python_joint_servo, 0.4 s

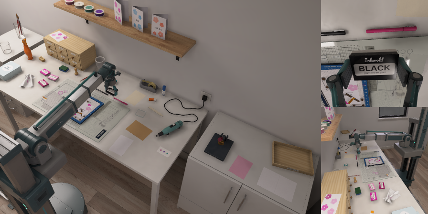R joints 0 96 118 119 0 -96 1, 744 2 868, 0 -1 -100, -2 -100 1, 75. Torso joints 528. Base. Camera -398 -1046 2303, 61 33 -72, 53 -85 6
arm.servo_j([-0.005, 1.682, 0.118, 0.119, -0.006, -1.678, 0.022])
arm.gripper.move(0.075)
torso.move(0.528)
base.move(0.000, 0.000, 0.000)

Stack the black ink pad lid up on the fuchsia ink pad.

arm.servo_j([-0.179, 1.682, 0.118, 0.120, 0.000, -1.681, 0.211])
arm.gripper.move(0.066)
